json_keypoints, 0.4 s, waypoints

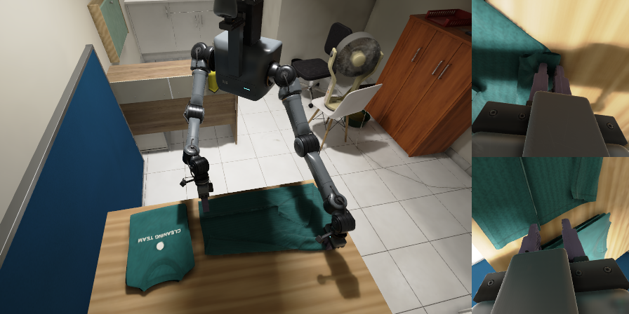R 641 151 878, 38 32 -87, 65 57 50, 36. L 490 716 801, 4 4 -100, 75 66 5, 12. Base. Camera 1042 537 1838, -58 -33 -75, -50 87 1
{"right": {"points": [595.5, 112.4, 982.1, 622.5, 135.4, 864.2, 658.7, 167.3, 891.8]}, "left": {"points": [485.9, 711.3, 921.2, 502.4, 726.2, 802.2, 478.1, 705.0, 800.6]}, "base": [0.0, 0.0, 0.000]}

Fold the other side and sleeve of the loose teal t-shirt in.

{"right": {"points": [595.4, 112.1, 982.1, 622.4, 135.1, 864.1, 658.6, 167.0, 891.7]}, "left": {"points": [482.2, 707.7, 920.0, 496.5, 720.7, 800.8, 476.8, 703.5, 799.5]}, "base": [0.0, 0.1, 0.000]}
